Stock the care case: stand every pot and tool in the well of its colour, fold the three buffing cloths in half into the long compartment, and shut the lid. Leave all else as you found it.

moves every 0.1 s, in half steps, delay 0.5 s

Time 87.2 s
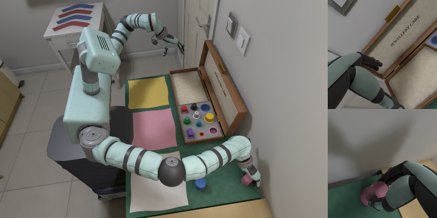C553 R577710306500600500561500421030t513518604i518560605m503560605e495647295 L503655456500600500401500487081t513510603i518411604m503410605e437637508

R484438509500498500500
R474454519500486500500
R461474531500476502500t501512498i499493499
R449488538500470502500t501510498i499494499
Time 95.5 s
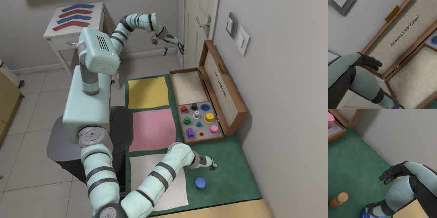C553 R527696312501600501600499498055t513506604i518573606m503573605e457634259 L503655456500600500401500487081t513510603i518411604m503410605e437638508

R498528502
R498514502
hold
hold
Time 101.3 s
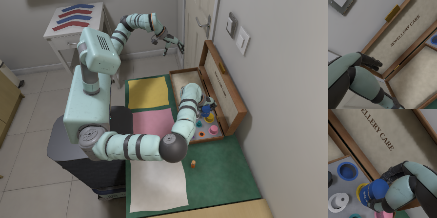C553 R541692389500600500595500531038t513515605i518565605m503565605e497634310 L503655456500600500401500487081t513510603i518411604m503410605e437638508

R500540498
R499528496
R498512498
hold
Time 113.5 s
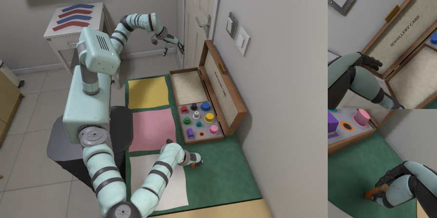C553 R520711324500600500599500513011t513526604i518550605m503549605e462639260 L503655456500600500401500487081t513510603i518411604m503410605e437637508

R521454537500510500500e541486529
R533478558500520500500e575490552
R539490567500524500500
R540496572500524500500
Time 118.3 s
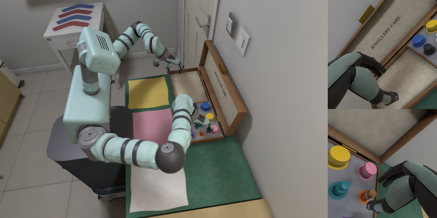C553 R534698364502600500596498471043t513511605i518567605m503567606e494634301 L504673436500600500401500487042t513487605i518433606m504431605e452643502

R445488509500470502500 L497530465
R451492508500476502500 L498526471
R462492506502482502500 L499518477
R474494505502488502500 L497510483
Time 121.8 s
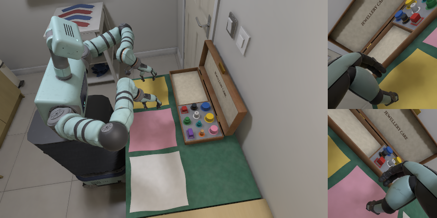C553 R470690400500600500599500513045t512511605i518568605m503569606e447628326 L463689451500600500401500487045t513489605i518432605m504432605e426652524

hold
hold
hold
hold
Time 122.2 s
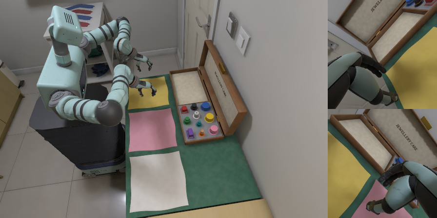C553 R464690418500600499599500513045t512511605i518568605m503569606e442628341 L457689469500600499401500487045t513489605i518432605m504432605e422652538

hold
hold
hold
R498506498 L498506498
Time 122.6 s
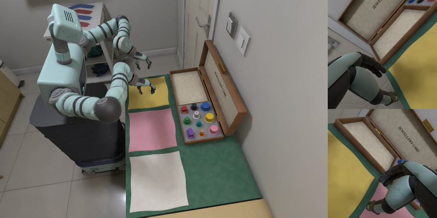C553 R463690420500600500599500513045t512511605i518568605m503569606e441628344 L457689471500600500401500487045t513489605i518432605m504432605e421652542

R496516499 L498516500
R494526501 L496526499
R493532503 L496532499
R496534501 L496536501
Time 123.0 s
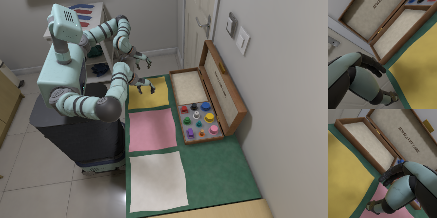C553 R463690421500600500599500513045t512511605i518568605m503569606e441628344 L456689472500600500401500487045t513489605i518432605m504432605e420652542

R496536501 L498538502
R494538501 L498538500
R494538501 L496540499
R496538501 L496540499
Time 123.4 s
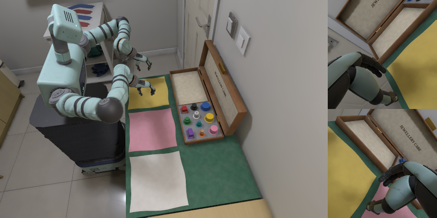C553 R463694420500600500599500513045t512511605i518568605m503569606e442630345 L456693471500600500401500487045t513489605i518432605m504432605e420655542

R496538501 L498538500
R496534499 L498534500
R498528500 L498530500
R498522500 L498522500
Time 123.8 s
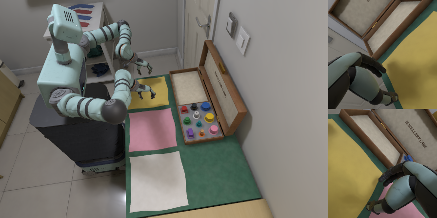C553 R462702421500600500599500513045t512511605i518568605m503569606e445634347 L456702472500600500401500487045t513489605i518432605m504432605e420662542

R498514500 L498514500
R498510500 L496510499
R498508500 L496508499
R498506500 L498506500
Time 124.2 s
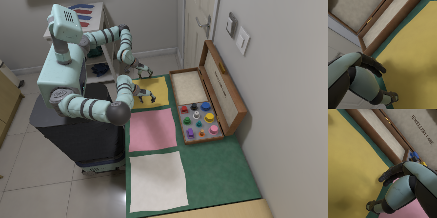C553 R461711421500600500599500513045t512511605i518568605m503569606e447640349 L456711472500600500401500487045t513489605i518432605m504432605e419668542

R498504500 L498504500
L498500500
R498498500
hold
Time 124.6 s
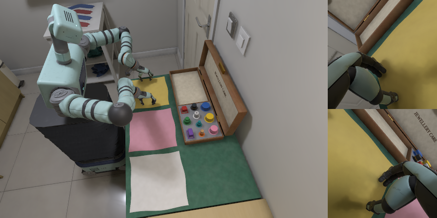C553 R462716421500600500599500513045t512511605i518568605m503569606e448643349 L456716472500600500401500487045t513489605i518432605m504432605e418672542

Rm501499500 Li500499500
R498498500
R498500500 L498500500
L498502500
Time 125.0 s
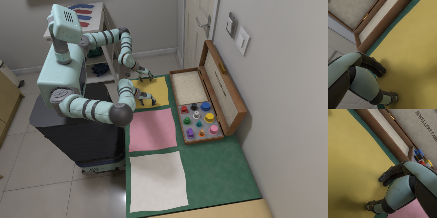C553 R461717421500600500599500513045t513510605i518568605m504568605e448643350 L456717472500600500401500487045t513489605i518432605m504432605e418673542

R498500500
Lm500499501
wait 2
Rt500505500i500495500m500495500 Lt500495500i500505500m500505500
hold
Ri500495500 Li500505500
Rt500505500i500495500m500494500 Lt500495500i500505500m500501500
Ri500494500 Li500505500
Rt500505500i500494500m500499500 Lt500495500i500506500
Rt500505500i500494500 Li500506500
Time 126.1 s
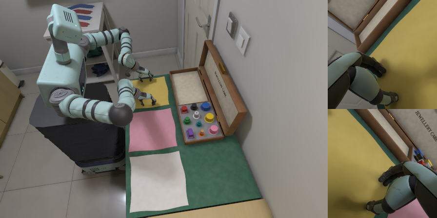C553 R461717421500600500599500513044t513511605i518567606m504568605e448644350 L456717472500600500401500487044t512489605i518433605m504432605e418673542

Rt500506500i500494500 Lt500494500i500507500
Ri500494500 Li500502499
Rt500507500i500494500 Lt500494500
Rt500504499i500494500 Lt500494499
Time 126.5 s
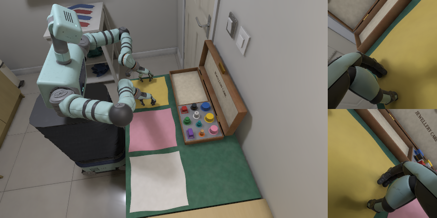C553 R461717421500600500599500513036t513514605i518560606m504566606e448644350 L456717472500600500401500487040t512487605i518437606m504433605e418673542

R500502500i500494500
Ri500493500 Lt500494499
Ri500493499 Lt501496499i500501500
Ri500492498 Lt501492499i500504500m500503500
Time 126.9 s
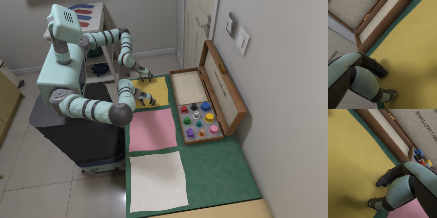C553 R461717421500600500599500513031t513516605i518553606m504567606e448644350 L456717472501600500401501487035t512483605i518438606m504434605e418673542

Rt500503500i500495499m500499500 Lt501489498i500506499m500504500
Rt501507499i499495498m500497499
Rt501511497i499494497m500496499 Lt501492498i500505499m500504500
Rt501512497i499494497m500495499 L496502499t500495499m500504500
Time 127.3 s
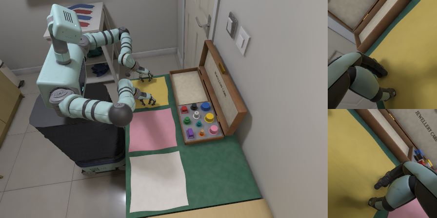C553 R461717421500600500599500513026t513518605i518547606m504566606e448644350 L456717472500600500401500487032t512481605i518440605m503433605e418673542

Rm500495500 Li500503499m500505499
Li500502500
Rt501507499i500499500 Lt500498500i500502500m500505500
Rm500495500
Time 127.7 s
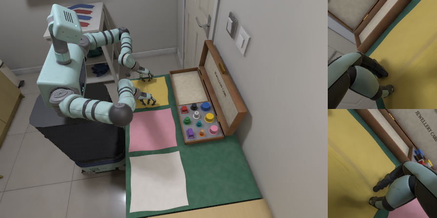C553 R461717421500600500599500513020t513520605i518540605m503566605e448644350 L456717472500600500401500487020t513473603i518445604m504435605e418673542

Ri500498499 Li500502500m500506500
Rt501507498m500495499 Lt500498500
Ri499495498m500495499 Lt500498499
Rt500501501i500502501m500501500 Li500502499m500507499
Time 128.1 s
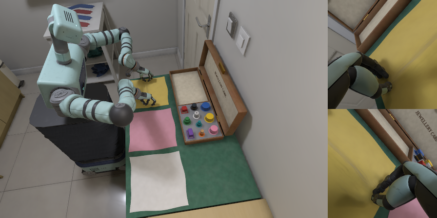C553 R462717421500600500599500513010t512526603i517534602m503563605e448644350 L457717472501600500401501487014t513468602i518448604m504436604e418673542

hold
Rt500502501 Lt500499500i500501500
Rt500503501
Rt500504501
Rt500505500 Lt500499500i500501500m500504500
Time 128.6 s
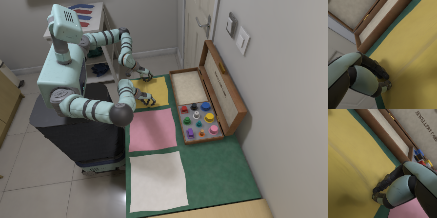C553 R462717421500600500599500513007t512529603i517537604m503560605e448644350 L457717472501600500401501487009t514465602i518450604m504436605e418673542

Rt500506499 Lt501492497i499506498m500506499
Rt501508499 Lt502484492i499512495m500510498
Lt502483491i499512494m500510497
Ri500497499m500499500 Lt502484492i500512495m500508498
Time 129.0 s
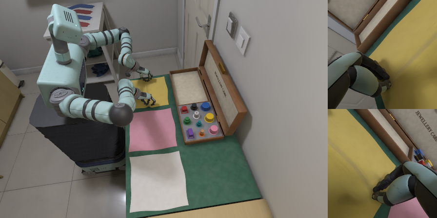C553 R461717421500600500599500513007t512531605i518539605m503562605e448644350 L456717472501600500401501487006t514464602i518452604m504440604e418673542

Rt502516494i499490496m500495499 Li500513494
Rt503526488i497484492m500491498 Li500514494m500503500
Rt505533482i495481489m500489497 Lt504487493i499514494m500503499
Rt505526485i495484491 Lt501508505i500499502m500499503
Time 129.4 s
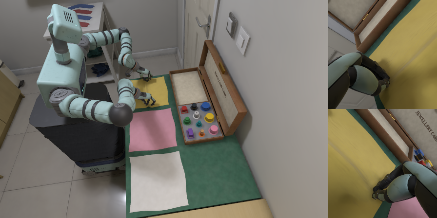C553 R461717421500600500599500513006t512532606i518540605m503562605e448644350 L456718472500600500401500487000t513459600i517453603m503447603e418673542

Rt506518490 Lt501509506i498498503m500500503
Rt506515491i497487492 Lt501507505i498498503m500500503
Lt502502503i499502501m500503501
Lt502500502i500504500m500504501
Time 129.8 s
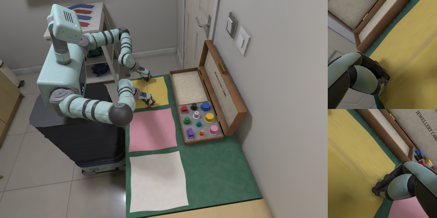C553 R461718421500600500599500513000t510546600i518534603m503555603e448644350 L456718472500600500401500487000t512455599i519456603m503451602e418673542

L498498500t503498501i500505499m500505500
Lt503496499m500503499
Lt504484494i498512495m501507497
Lt506473487i497518491m501510495
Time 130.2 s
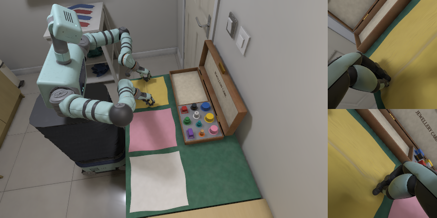C553 R461717421500600500599500513000t509549599i517533602m503554603e448644350 L456717472500600500401500487000t510461603i518456605m503451605e418673542

Lt507470484i497521489m501512495
Li498520489m501512494
hold
hold
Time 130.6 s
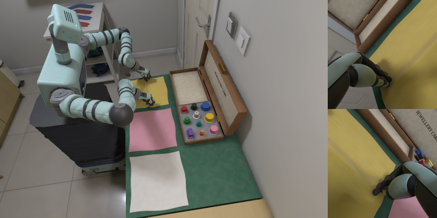C553 R461718421500600500599500513000t509549599i517533602m503554603e448644350 L456717472500600500401500487000t510461604i518458606m503453606e418673542

Lt506475486
Li497517491
hold
hold
hold
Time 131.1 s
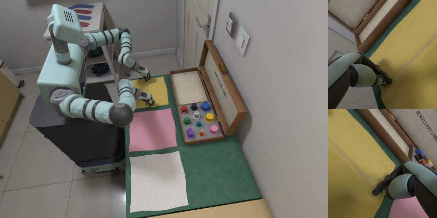C553 R461718421500600500599500513000t509549599i517533602m503554603e448644350 L456717472500600500401500487000t510455603i518462604m504453606e418673542

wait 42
R498496500
R500494500t506508496i499495497m501500500 L496496497t505483491i498510495m500506497
R500490502t503480507i502519506m500515503 L496494497t502512503i501486504m499485502
R499486504t502456507i503545506m500527503 L496490497t500541504i501459503m499464501
R501486504t502450505i501551502m500530501 L496488497t502554500i500453500m500460499
R501488504t503456499i499539498m500522499 L496490499i499467498m500469497
R500490502t502475496i497524493 L496492499t502524496i498482496m500486497
R500494502i498515494 L498492500m500496499
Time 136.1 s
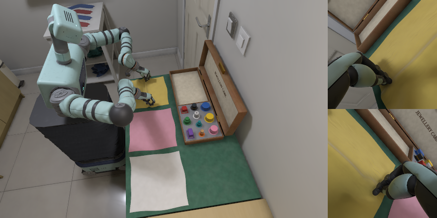C553 R462717421500600500599500513000t509548599i517534602m503555604e448644350 L456717472500600500401500487000t511455603i518461604m504452606e418672542

R500496502i498511496 L498494500
hold
Ri500502499
Ri501495502
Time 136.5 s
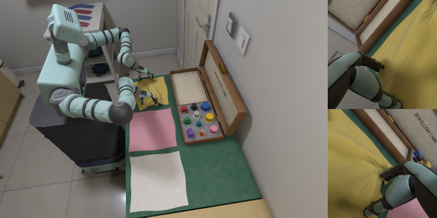C553 R462715422500600500599500513075t512498605i518584606m503587606e448642350 L455715471500600500401500487078t512505605i519417606m504412606e418671542

Ri501494503
Ri501496502
hold
hold
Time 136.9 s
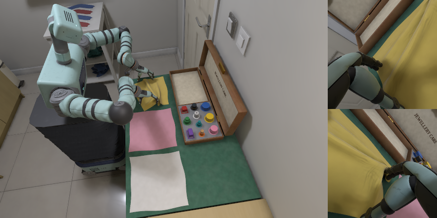C553 R462714422500600500599500513081t513490603i516595601m503590605e448642350 L455715471500600500401500487081t513510603i517412605m504410605e418671542

hold
L498498500
R498498500
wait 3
R498498500 L498498498
hold
L498498500
hold
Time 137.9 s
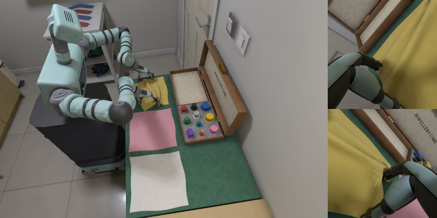C553 R462715422500600500599500513081t513490603i518589604m503590605e448642350 L455715471500600500401500487081t513510603i517412605m504410605e418671542

R498498500
hold
L496498499
R498502500 L496502499
R498506500 L498504500
R498504500 L498504500
R498504500 L498504500
L498502500
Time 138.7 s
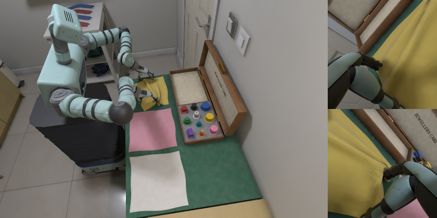C553 R462715422500600500599500513081t513490603i518589604m503590605e448642350 L455715471500600500401500487081t513510603i517412605m504410605e418671542

R498502500 L498502500
hold
R498500500 L498502498
hold
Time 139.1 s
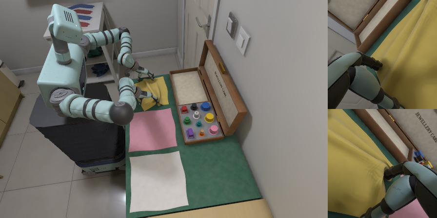C553 R462716422500600500599500513081t513490603i518589604m503590605e448643351 L455717471500600500401500487081t513510603i517412605m504410605e418672542

L498500500
Rm501500500
hold
hold
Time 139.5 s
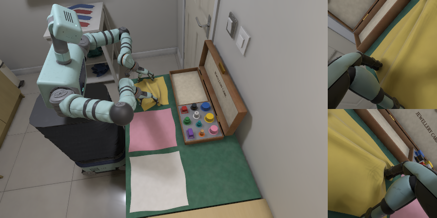C553 R462717422500600500599500513081t513490603i518589604m503590605e448644351 L455717471501600500401501487081t513510603i517412605m503410605e418673542

R498492500 L498492500
R498484500m500499500 L498484500
R498478500 L498480500
R498478500 L498478500
R498478500 L498478500
R498478500 L498478500
R498480500 L498478498
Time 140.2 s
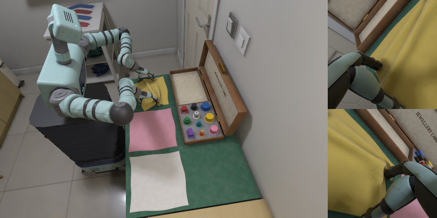C553 R462717422500600500599500513081t513490603i518589604m504590605e448643351 L455717471500600500401500487081t513510603i517412605m503410605e418673542

R498480500 L496480497
R498480500 L498480500
R498480500 L498480500
R498486500 L498486500
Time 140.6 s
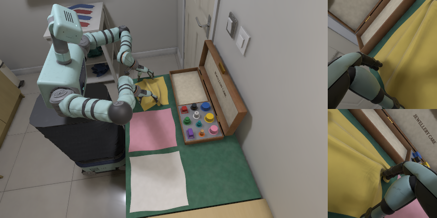C553 R462713422500600500599500513081t513490603i518589604m504589605e448641350 L455713471500600500401500487081t513510603i517412605m504410605e419670542

hold
hold
R503500496500506498500
R508502489501514496500
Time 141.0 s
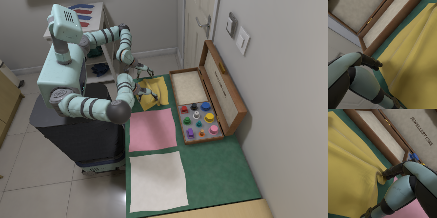C553 R462709422500600500599500513081t513490603i518589604m504589605e447638349 L455709471500600500401500487081t513510603i517412605m504410605e419667542

R512502484499520494500
R514504482498524491500
R516504481498526489500
R517504479500528490500e505496517
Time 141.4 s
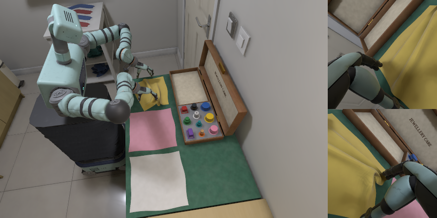C553 R462707422500600500599500512081t513490603i518589604m504589605e447637349 L455708471500600500401500487081t513510603i517412605m504410605e419666542

R514508482500526490500e505486524
R511514486500522492500e506488528
R506520491499512496500e507494526
R501524496e506496520
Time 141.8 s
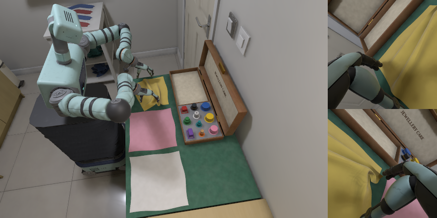C553 R465708419504600499600496499081t513490603i518589604m504589605e447637351 L455708471500600500401500487081t513510603i517412605m504410605e419666542

R500518498e504500519
R500508500e502498511
R496504499e501498513
R496500499e500494508
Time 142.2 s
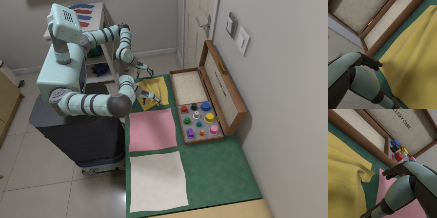C553 R469711415511599498597489480081t513490603i518589604m504589605e448635355 L455708471500600500401500487081t513510603i517412605m504410605e419665542

R494502499e501498513
R492498500e500492510
R485498501
R479498502t500498500
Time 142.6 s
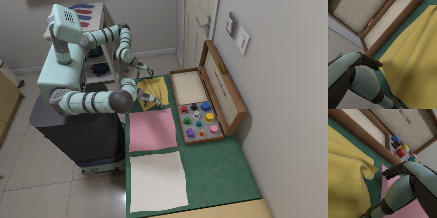C553 R470716415511599497597488478081t513490603i518589604m504589605e449634359 L456708471500600500401500487081t513510603i517412605m504410605e419666542

R477498503
R477498503
R477498503
R475498501t500498499e500490520
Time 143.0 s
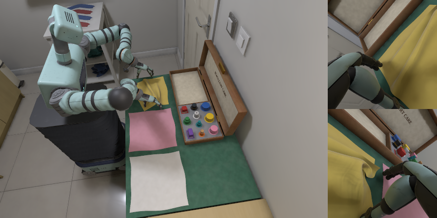C553 R469716415511599498597488478081t513491603i518589604m504589605e449632361 L455708471500600500401500487081t513510603i517412605m504410605e420666542

R475498501e499486524
R475496503e500492520
R477496503e500498518
R479496502t500501501
